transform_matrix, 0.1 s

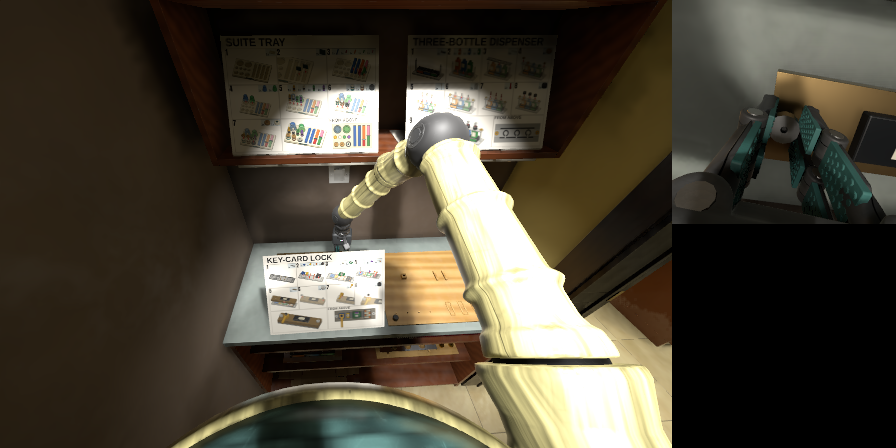R 824 -62 64, 0 0 -100, 11 99 0, 23. Base. Camera 135 -5 843, 76 -3 -65, -5 -100 0
matrix: -0.993 0.115 0.001 0.824 0.115 0.993 0.002 -0.062 -0.001 0.003 -1.000 0.064; gripper: 0.023
base: 0.000 0.000 0.000

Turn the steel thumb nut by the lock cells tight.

matrix: -0.818 0.576 0.000 0.823 0.576 0.818 -0.007 -0.062 -0.003 -0.006 -1.000 0.064; gripper: 0.000
